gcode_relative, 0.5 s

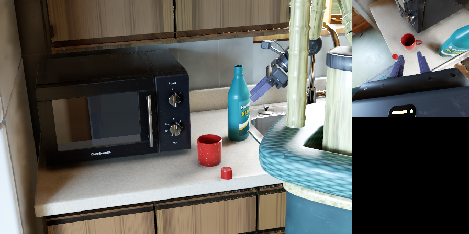R 208 386 398, -27 63 -72, 90 43 4, 34. Camera -1191 -263 913, 78 52 -35, 55 -84 -4

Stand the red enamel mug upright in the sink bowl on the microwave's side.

G91 G1 X-64.8 Y62.3 Z-69.1 A-5.1 B-0.3 C-1.3 S34.4
